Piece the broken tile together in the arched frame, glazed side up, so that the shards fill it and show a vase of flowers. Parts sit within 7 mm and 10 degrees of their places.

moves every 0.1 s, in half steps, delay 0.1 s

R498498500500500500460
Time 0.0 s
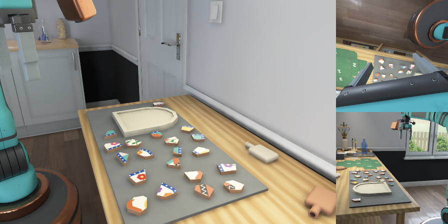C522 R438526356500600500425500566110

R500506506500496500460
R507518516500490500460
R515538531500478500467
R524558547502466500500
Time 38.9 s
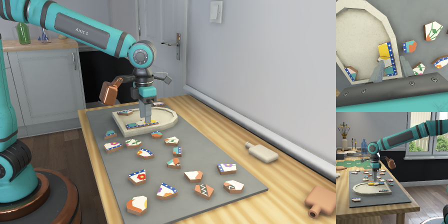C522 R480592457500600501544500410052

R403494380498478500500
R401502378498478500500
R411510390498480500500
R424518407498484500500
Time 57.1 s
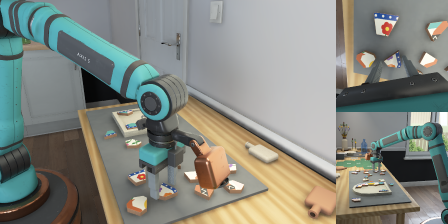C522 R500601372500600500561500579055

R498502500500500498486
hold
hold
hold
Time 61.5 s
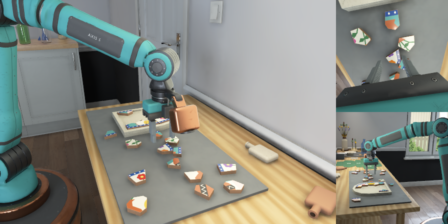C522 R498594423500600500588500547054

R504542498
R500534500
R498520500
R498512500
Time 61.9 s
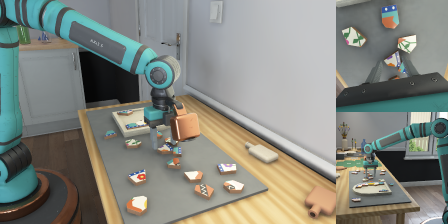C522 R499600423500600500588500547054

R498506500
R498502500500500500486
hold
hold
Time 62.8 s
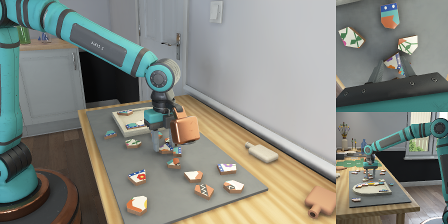C522 R499601423500600500588500547045

R496466502
R497464512
R497462530500498500500
R497462560500494500500
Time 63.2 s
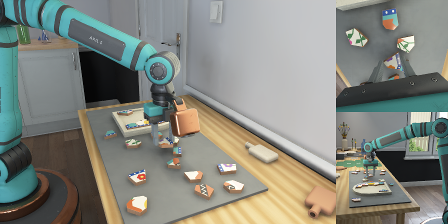C522 R499596424500600500588500547045

R496466590500492500500
R495474622502490500500
R496482648502490500500
R495488664502488500500
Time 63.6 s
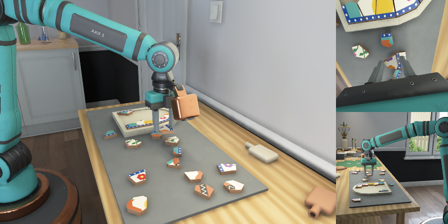C522 R499591440500600500586500551045

R495494670502486500500
R496498672502486500500
R495502668502486500500
R495508652502488500500
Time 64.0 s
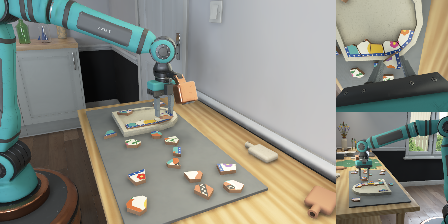C522 R499590467500600500582500557045

R496512626502492500500
R496516590502494500500
R499516560
R497510532
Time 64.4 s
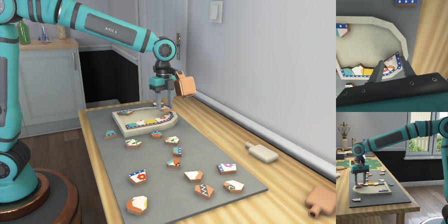C522 R498593488500600500579500561045

R499504516
hold
hold
hold
hold
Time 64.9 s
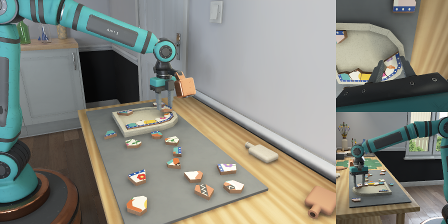C522 R499594491500600500579500561045

hold
R496502500
R496506500
R498510500
R498512500
R498512500
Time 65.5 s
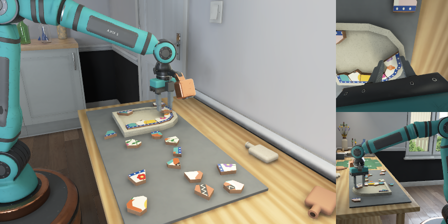C522 R498595491500600500579500561045

R498512500
R498508500
R498506500
hold
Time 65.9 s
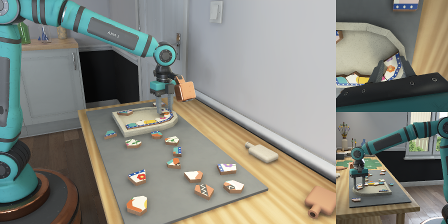C522 R499598491500600500579500561045

hold
hold
R498498500500500500510
R498498500500500500506
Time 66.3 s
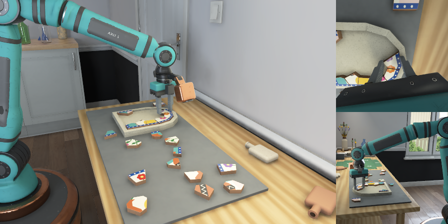C522 R498598491500600500579500561045

hold
hold
R498496498
R498490498
R498480498
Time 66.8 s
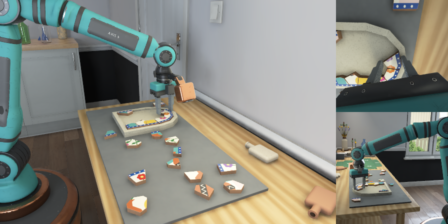C522 R499598491500600500579500561051

R500470490500496498500
R501466476500490498500
R504466452500482500500
R507470430500474500504
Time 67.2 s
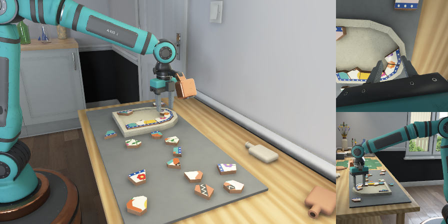C522 R499594488501600500577499564051

R512476403500464500500
R517482381500456500500
R518490369498452500500
R518496365498450500500
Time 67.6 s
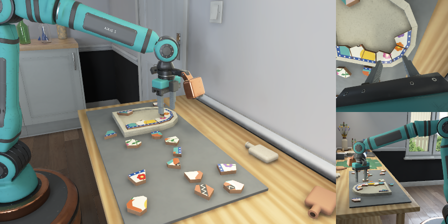C522 R501590472500600501562499579055

R518500365498450498500
R518504367500450498500
R515512379500456498500
R512520399498464500500
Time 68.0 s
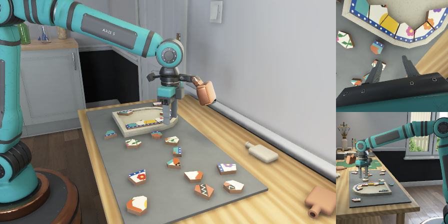C522 R505591450500600501537499593055

R507522428498474500500
R504520454498482500500
R503514476
R499508488
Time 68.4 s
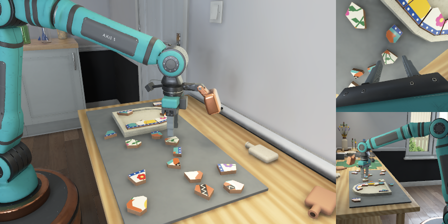C522 R506595438500600500522500597055

hold
hold
R498496500
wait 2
R498508500
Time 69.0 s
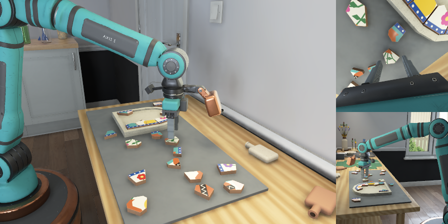C522 R507596437500600500522500598055

R496520500
R496526500
R498524500
R498518500
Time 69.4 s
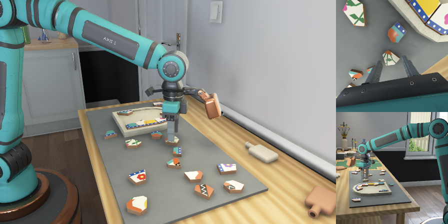C522 R506599437500600500522500598055

R498512500
R498506500
R498502500500500500486
hold
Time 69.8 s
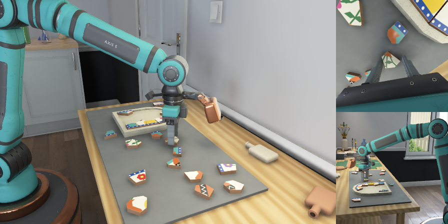C522 R506601437500600500522500598055

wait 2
R498496500
R498486500
R496474500500498500500
R492458508500492498500
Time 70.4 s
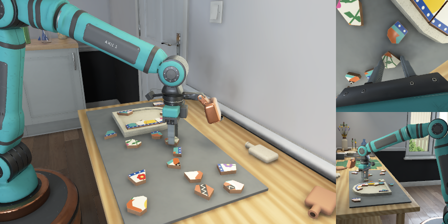C522 R507601437500600500522500598045

R487448523500484498500
R478448545500470498500
R469454565500454500500
R458466590500438500500
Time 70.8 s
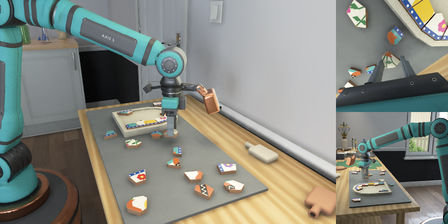C522 R505594441501600500514500599045

R449476608500424500500
R443486623502416500500
R439494627502412500500
R439498627502412502500
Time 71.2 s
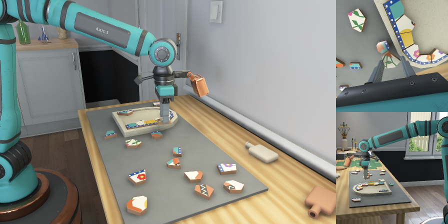C522 R498590457501600499474501597045

R441502625502414500500
R447508610500424500500
R456514592502436500500
R467518566502454502500
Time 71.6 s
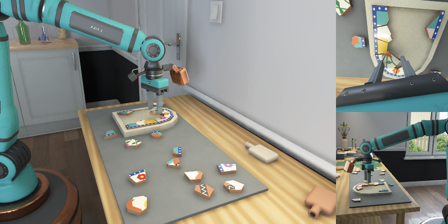C522 R489591477501600499431501573045

R478516545502468502500
R487510525
R493504512500492500500
hold
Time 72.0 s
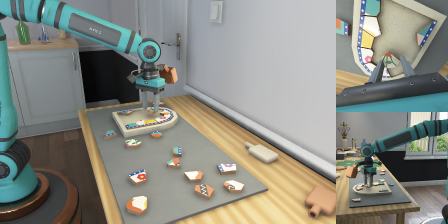C522 R484594487500600500417500555045

hold
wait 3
R498502500
R500506500
R500510500
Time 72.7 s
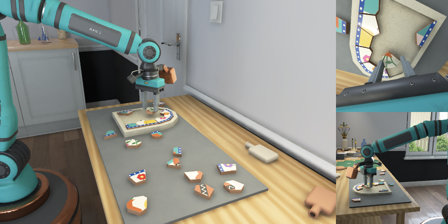C522 R484594487500600500416500554045

R498512500
R498512500
R498512500
R498510500
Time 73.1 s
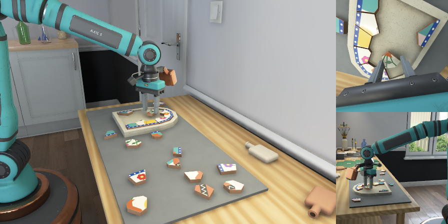C522 R484596487500600500416500555045

hold
R496502500
hold
hold
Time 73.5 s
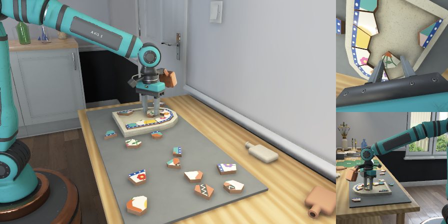C522 R484598487500600500416500555045

hold
R498498500500500500510
R498498500500500500505
hold
hold
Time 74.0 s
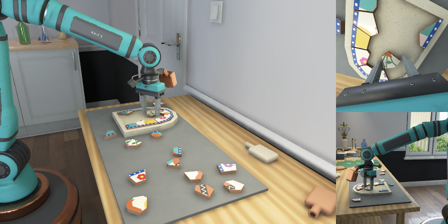C522 R484598487500600500416500555054

R498494498
R498486498
R498476492
R497466482500496498500
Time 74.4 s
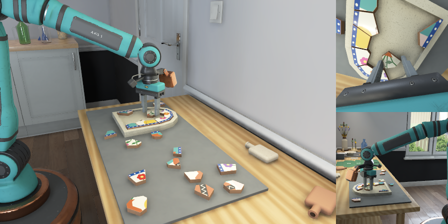C522 R484598487500600500416500555050

R496464460500492498500
R495464434500486500500
R496470402500480500506
R495480374500474500500
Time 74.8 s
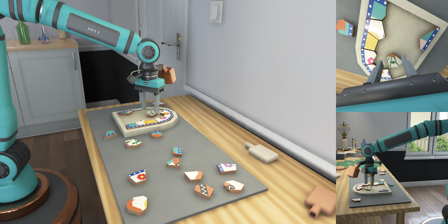C522 R484593482500600500414500551050

R494488356500472500500
R493494348500470500500
R495496344498468500500
R495498342498468500500
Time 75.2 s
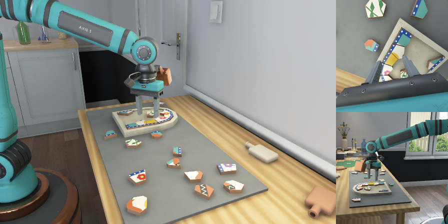C522 R484590460500600501407500538056

R493498342498468500500
R493498342498468500500
R493498342498468500500
R493498342498468500500
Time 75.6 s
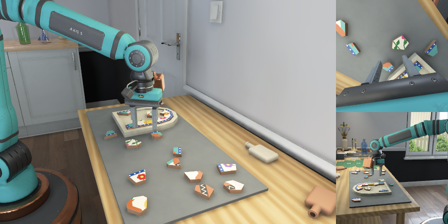C522 R483590434500600501402500520056

R493500342498468500500
R493504342498468500500
R496510352498470500500
R494518372498476500500
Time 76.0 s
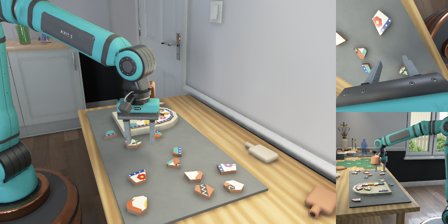C522 R482590408500600501400500501056

R496524402498482500500
R495526432498486500500
R498520458
R499512478
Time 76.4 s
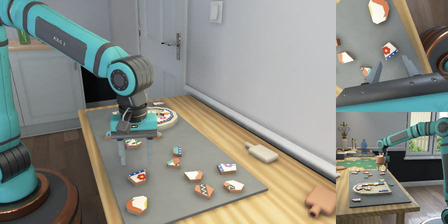C522 R482594390500600501401500489056

hold
hold
hold
hold
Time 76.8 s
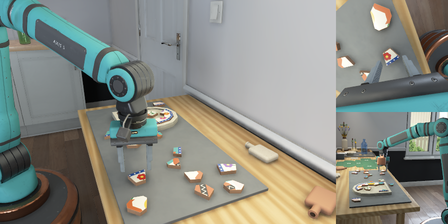C522 R482596387500600500401500487056

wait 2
R496510500
R496520498
R498526498
R498524498
R498518500
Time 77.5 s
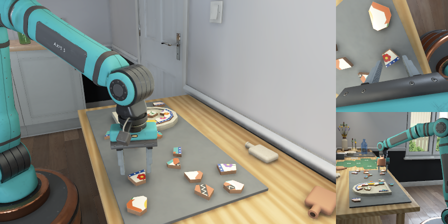C522 R482599387500600500401500487056

R496512500
R498506500
R498502500500500498486
hold
